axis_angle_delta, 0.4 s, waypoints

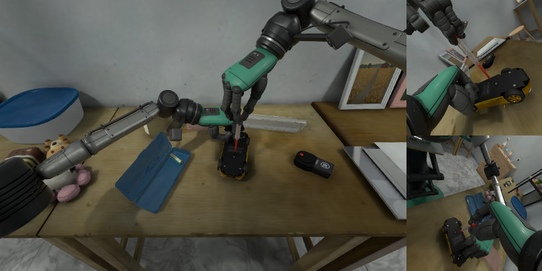R 557 -47 178, 0 2 -100, -51 86 2, 3, tips 15 39 124, 24 56 125, 7 57 125, -10 43 56, -22 42 51. L 614 -48 51, 7 -47 -88, -9 88 -47, 0, tips 21 -44 80, 17 -50 125, 6 -44 74, -10 -40 66, -22 -38 60. Base. Head 5 25. Camera 222 7 417, 74 7 -67, 8 -100 -2

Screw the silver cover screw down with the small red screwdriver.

right position: 0.0 0.1 0.1; rotation: 0.85 -0.03 0.53 0.1; gripper: 0.0; thumb: 0.2 1.1 -0.4; index: -0.2 -0.6 -0.2; middle: 0.0 -0.5 -0.2; ring: 0.0 -0.1 0.0; little: 0.1 -0.1 0.1
left position: 0.0 0.0 -0.1; rotation: 0.99 -0.12 0.02 0.1; thumb: 0.0 0.0 0.0; index: -0.1 -0.4 0.0; middle: 0.0 0.0 0.0; ring: 0.0 0.0 0.0; little: 0.0 0.0 0.0
base: 0.0 0.0 0.0
head: -0.2 0.0
